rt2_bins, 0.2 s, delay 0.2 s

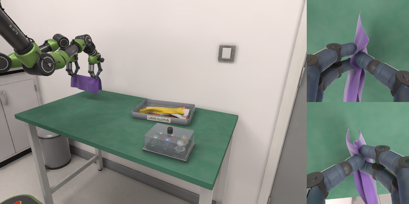R 689 -87 177, 0 0 -100, -100 1 0, 0, tips 0 0 141, 12 10 144, -12 7 145. L 659 96 176, 0 0 -100, 98 17 0, 0, tips 0 5 141, 12 -10 145, -12 -9 145. Base. Camera -198 -1064 469, 80 49 -35, 52 -85 0

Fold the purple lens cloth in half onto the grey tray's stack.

0 125 125 128 128 128 127 255 128 128 128 128 128 128 128 128 128 123 124 129 128 130 130 254 128 128 128 128 128 128 128 128 128 128 128 128
